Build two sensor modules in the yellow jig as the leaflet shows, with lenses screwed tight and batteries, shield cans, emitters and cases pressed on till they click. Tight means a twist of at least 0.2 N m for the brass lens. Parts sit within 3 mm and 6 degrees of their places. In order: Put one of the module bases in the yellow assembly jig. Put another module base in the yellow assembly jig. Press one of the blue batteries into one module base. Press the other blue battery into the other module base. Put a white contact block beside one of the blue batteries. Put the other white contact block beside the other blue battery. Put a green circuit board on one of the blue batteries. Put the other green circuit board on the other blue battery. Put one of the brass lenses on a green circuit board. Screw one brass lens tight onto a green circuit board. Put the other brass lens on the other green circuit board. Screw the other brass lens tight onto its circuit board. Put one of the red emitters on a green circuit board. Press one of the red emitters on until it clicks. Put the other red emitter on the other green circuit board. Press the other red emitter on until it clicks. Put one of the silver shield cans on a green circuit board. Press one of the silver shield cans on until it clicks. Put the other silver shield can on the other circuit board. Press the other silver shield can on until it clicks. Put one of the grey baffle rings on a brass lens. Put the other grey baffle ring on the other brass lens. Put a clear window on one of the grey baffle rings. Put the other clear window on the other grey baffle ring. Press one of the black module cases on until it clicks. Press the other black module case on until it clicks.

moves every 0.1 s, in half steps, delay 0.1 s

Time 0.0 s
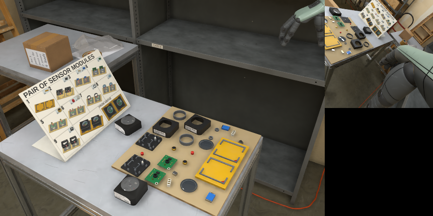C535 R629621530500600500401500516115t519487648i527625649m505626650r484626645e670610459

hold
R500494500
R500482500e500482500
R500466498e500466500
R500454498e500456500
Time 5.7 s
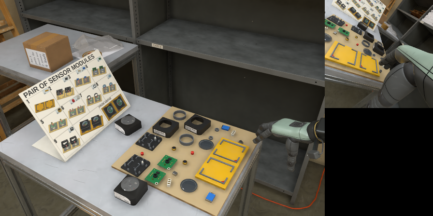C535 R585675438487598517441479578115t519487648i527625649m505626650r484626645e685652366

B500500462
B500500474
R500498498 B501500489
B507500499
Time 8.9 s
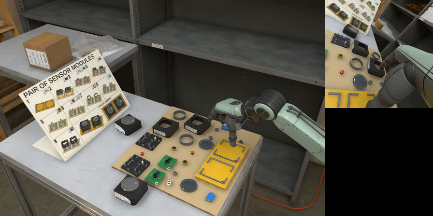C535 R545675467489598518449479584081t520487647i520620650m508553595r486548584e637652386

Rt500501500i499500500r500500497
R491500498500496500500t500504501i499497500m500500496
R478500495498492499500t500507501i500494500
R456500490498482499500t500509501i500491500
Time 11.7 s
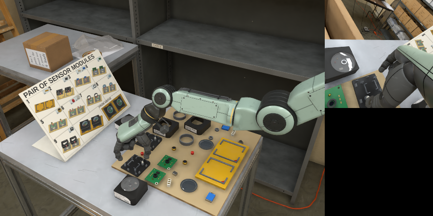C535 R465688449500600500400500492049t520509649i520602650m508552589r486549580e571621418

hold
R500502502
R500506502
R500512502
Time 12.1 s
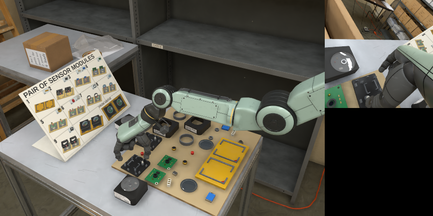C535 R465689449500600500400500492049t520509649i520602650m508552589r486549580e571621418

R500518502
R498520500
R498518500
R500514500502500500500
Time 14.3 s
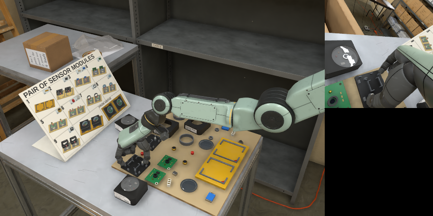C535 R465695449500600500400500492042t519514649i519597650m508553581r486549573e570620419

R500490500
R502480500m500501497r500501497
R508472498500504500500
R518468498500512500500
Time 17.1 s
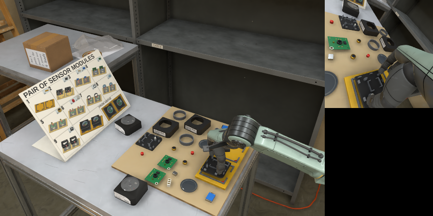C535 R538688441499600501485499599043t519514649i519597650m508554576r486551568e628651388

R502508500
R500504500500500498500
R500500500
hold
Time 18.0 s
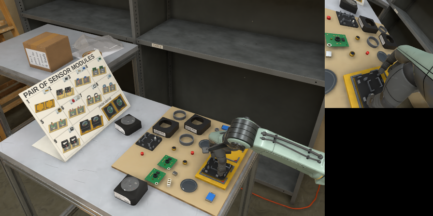C535 R538690441500600500486500599043t519514649i519597650m508554576r486551568e628651388

R502510500
R500510500
hold
hold
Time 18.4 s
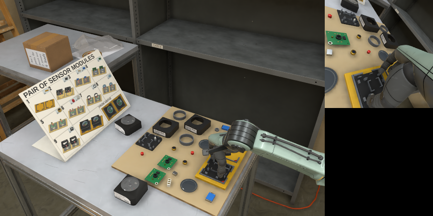C535 R538692441500600500485500599043t519513649i519597650m508554576r486551568e628651388

R500500500t501506500i501495500
Rt500502500i500498500
R500498498t500499500i500501500
R500496498
R500490500t500499500i500501500
R500482500t500499500
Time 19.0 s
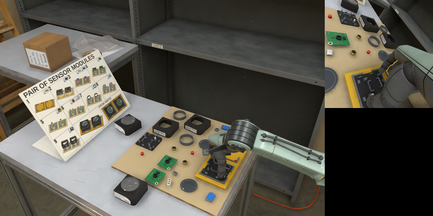C535 R538691440500600500485500599045t519512649i519599650m508554576r486551568e628651388

R500476500t500498500i500503500m500500501r500499501
R497476503500498500500m500499506r500498506
R486484510500490498500t500499500m500498509r500497508
R473494517501482496500m500499509r500498508
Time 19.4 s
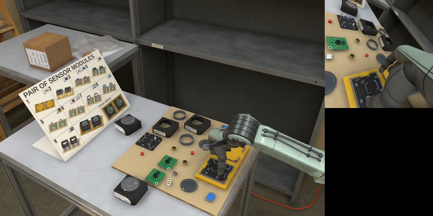C535 R538686441500600500484500599047t519511649i519601650m508553580r486549572e627651389

R461500524503474495500m500500507r500500506
R453500528503468495500
R451500528502466493500r500500502
R451498528503466495500m500500501
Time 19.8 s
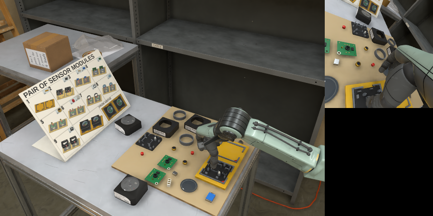C535 R528686447506600502460500592047t519511649i519601650m508552589r486549579e619650392

R452498530503466495500
R452500530503466495500
R452500530503466497500
R451500528505466497500
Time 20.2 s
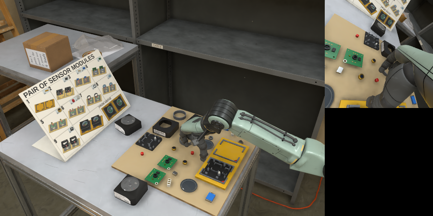C535 R518686453509599506440501580047t519511649i519601650m508552589r486548580e613648396

R451500528505466497500
R451500528505466497500
R453500528506466499500
R453500528506466499500
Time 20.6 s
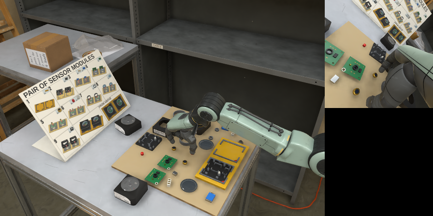C535 R508686460510599512422501562047t519511649i519601650m508552589r486548580e605646401

R453500528506466499500
R454500530506466499500
R453500528506466499500
R453500528506466499500
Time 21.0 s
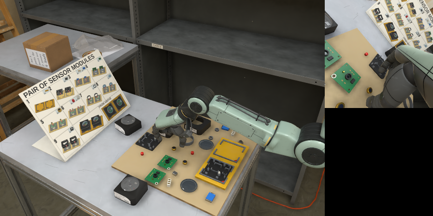C535 R497686467509598519408501540047t519511649i519601650m508552589r486548580e598642407

R453500528506466501500
R454498530506466501500
R456498529506466501500
R455500527507466502500
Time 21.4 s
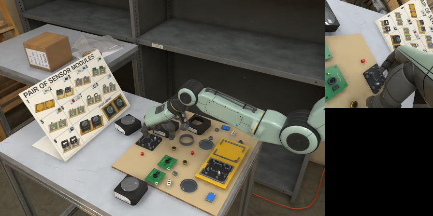C535 R487686474505597525401501514047t519511649i519601650m508552589r486548580e589635414

R457504527507466502500
R461506526506470501500
R469510518504478501500
R482512511502486501500
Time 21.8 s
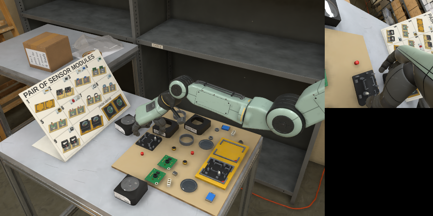C535 R478687480498595530400501491047t519511649i519601650m508552589r486548580e581627422

R493510504500494502500
hold
R502500500
hold
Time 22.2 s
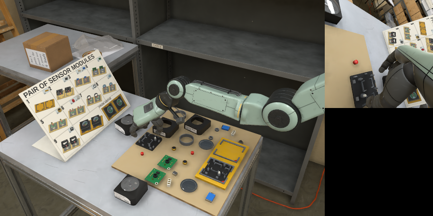C535 R476689481496595531401500486047t519511649i519601650m508552589r486548580e578624425

R500502500t500499500i500501500
R500504500
R502506500
R502512500
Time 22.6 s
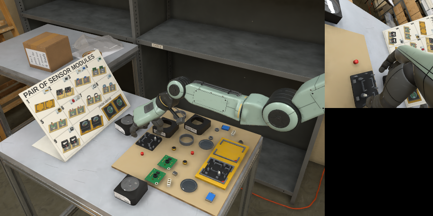C535 R476689481496595531401500486048t519510649i519602650m508552589r486548580e579624425

R500516500
R500516500
R500516498
R500516500
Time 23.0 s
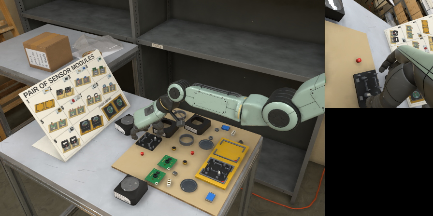C535 R476693481496595531401500487048t519510649i519602650m508552589r486548580e578624425

R500514500
R500508500
R500502500
hold
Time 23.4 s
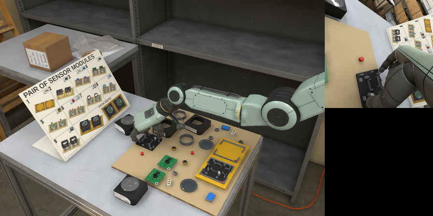C535 R476695481496595531401500486048t519510649i519602650m508552589r486548580e578623425

hold
Rt500504500i500496500
Rt500508500i500492500
Rt500511500i500490500
Rt501501500i501499500
Rt501504500i501496500m500500499r500500499
Rt501507500i501492500m500500496r500500496
hold
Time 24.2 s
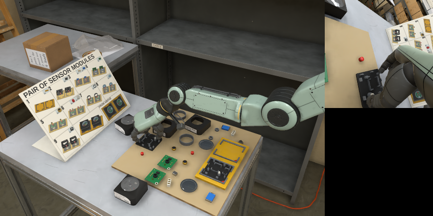C535 R476695481496595531401500486043t519513649i519599650m508552589r486548579e578623425

Rt501508500i501492500m500500496r500500496
Rm500500496r500500497
Rt500509499m500500496r500500497
Rm500500496r500501497
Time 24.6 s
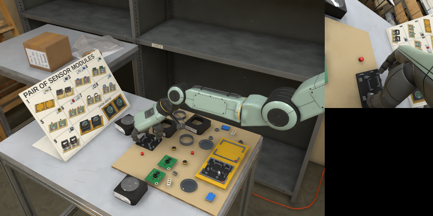C535 R476695481496595531401500486042t519514649i519598650m508552584r486548574e578623425

hold
R500496500i501492499m500500496r500501497
R500488500
R502474500500502500500t501507500m500501497r500501497
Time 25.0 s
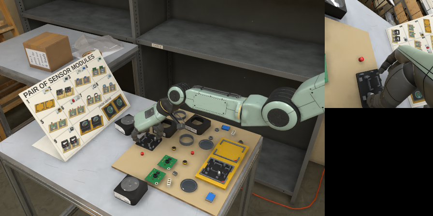C535 R476695481496595531401500486042t519514649i520598650m508552579r486549571e578624425

R510458498500506500500
R523458494500512500500
R537468491500522500500t500508500m500501499r500501499
R549482488500530500500
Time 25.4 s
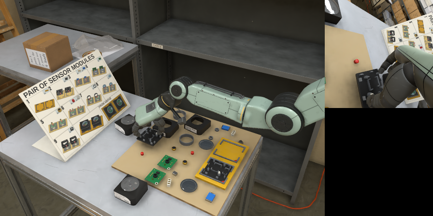C535 R479687481497595531400500491042t519514649i520597650m508553576r486550568e582627423

R555494489500534498500
R555500489501534498500
R555500489502534500500
R557500488500536500500
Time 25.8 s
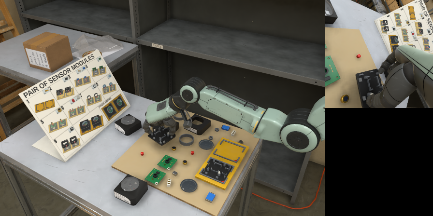C535 R490685478505595531401500516043t519514649i520597650m508554575r486551567e591636415

R557500488500536498500
R557502488501534498500
R557502488501534498500
R557500488500534498500
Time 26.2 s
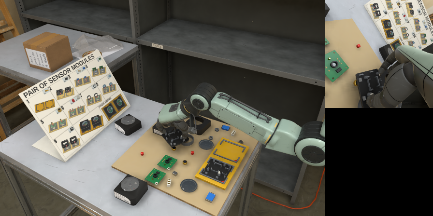C535 R505685475513595528410499544043t519514649i520597650m508554575r486551567e601643406

R557500488500534498500
R557502488500536498500
R557502488500536498500
R555500491501534498500
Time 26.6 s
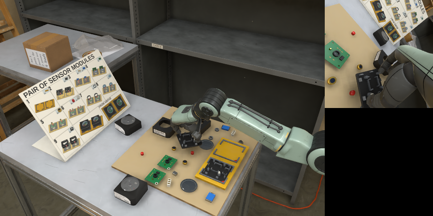C535 R518685472520595523425500566043t519514649i520597650m508554575r486551567e607646401

R555500491501534498500
R557500488500534498500
R557500490500534498500
R559502490500536498500
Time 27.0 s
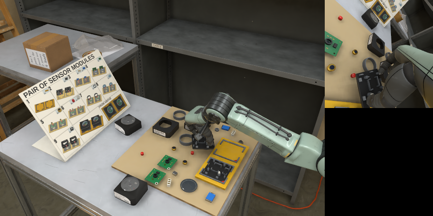C535 R531685469525595517445499583043t519514649i520597650m508554575r486551567e613648398

R557500490500536498500
R557500490500534498500
R557500490500534498500
R553506491500532498500
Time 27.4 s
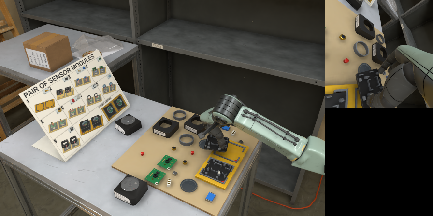C535 R542685467528595511465500594043t519514649i520597650m508554575r486551567e616649396

R546516493500526498500
R530522495500518498500
R514520497501510496500
R504514499
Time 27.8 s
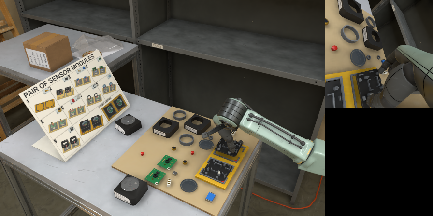C535 R553688465530595505486500599043t519514649i520597650m508554575r486551567e619650395

R500506500
hold
hold
R502500500500502500500
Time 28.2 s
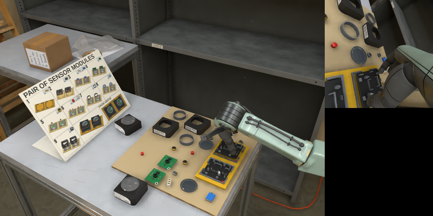C535 R553689465531595505486500599043t519514649i520597650m508554575r486551567e619650395

R502504501
R500506502500502500500
R500508500
R500510500
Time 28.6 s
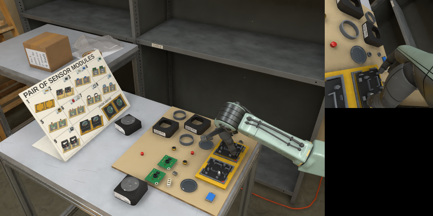C535 R553690465531595504488500599043t519514649i520597650m508554575r486551567e619650395

R500510500
hold
hold
R501500498t501506499i500494500
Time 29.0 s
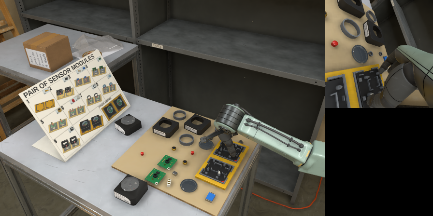C535 R553692465531595504488500599043t519514649i520597650m508554575r486551567e619650395

Rt500502500i500498500
Rt500499500i500501500
R500496498
R500490498t500499500i500501500
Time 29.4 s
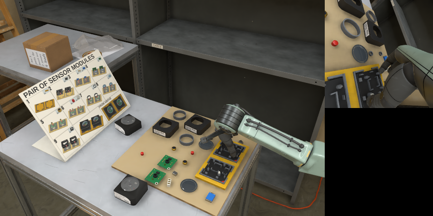C535 R553692464531595504488500599045t519513649i519599650m508554575r486551567e619650394

R500484500t500499500
R500474500t500498500i500502500
R500466500m500499505r500499504
R500470500m500499507r500499506
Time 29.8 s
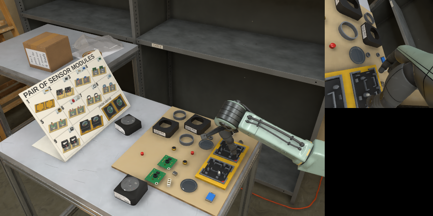C535 R553687464531595504488500599046t519512649i519600650m508554576r486551568e619650395

R500480500m500500507r500499506
R500490500m500500507r500499507
Rt501500500m500500506r500499506
Rm500499505r500499505
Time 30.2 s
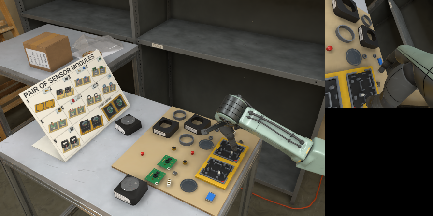C535 R553683464531595504488500599047t519511649i519601650m508553585r486549576e618649395

hold
Rm500500502
Rt500497500i500504501m500500501
Rt500490501i500512501
Rt500482500i500518500
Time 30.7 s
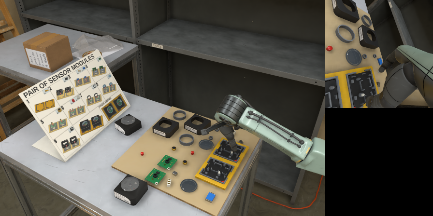C535 R553684464531595504488500599053t520507649i519607651m508552590r486549580e618649395

Rt500481499i500518498
Rt500486498
hold
hold
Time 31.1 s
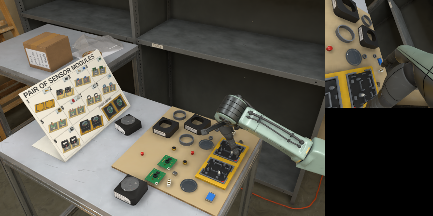C535 R553684464531595504488500599081t519488648i519624649m508552590r486549580e618649395

hold
R499500496499498502500t500506501i500498500
R496500493499496502500t500509501i500495501
R494500485500494502500t500511501i500493501
R492500477501490504500t500511500i500491501
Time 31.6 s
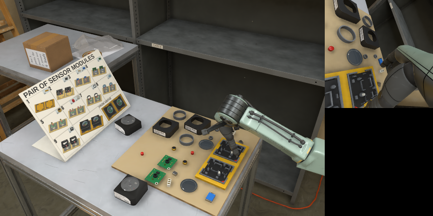C535 R553683463530595504486500599075t520492648i519621649m508552590r486549580e618650395

R488500468499484506500t500511500i500490500
R487500462498482507500t499511500i500490500
R486500460498482507500t500509497i500490500
R484502459498480507500t500510491i500490495
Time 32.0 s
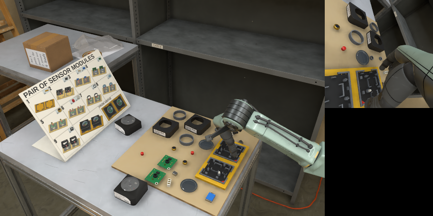C535 R550683457526596507476499597055t520506649i519609650m508552590r486549580e623650392

R482500459498480509500t502511484i501489489
R484500459498480509500i502490484
R484500459498480507500t501506489i502491486
R484502459496482507500t501506495i502491492
